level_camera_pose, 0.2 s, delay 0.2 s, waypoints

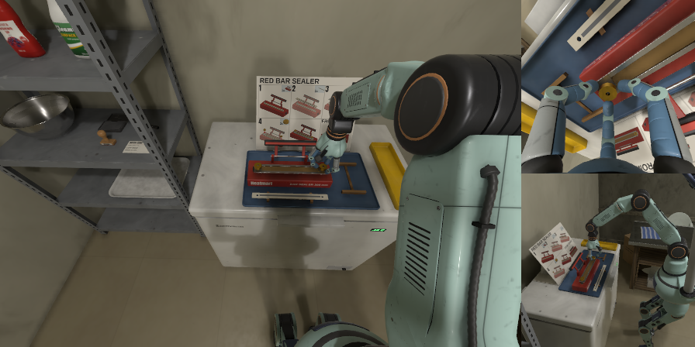R 231 569 481, 0 100 1, -36 -1 93, 34, tips 0 -25 146, 21 12 147, -21 13 147. Base. Head 0 52. Camera 665, 0 79 62, 100 0 0
R558642370500600501464499593034t500500500i500500500m500500500 B500500500 E500500

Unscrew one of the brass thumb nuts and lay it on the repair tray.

R558642370500600501550499587034t500501500i499499500m501499500 E497498
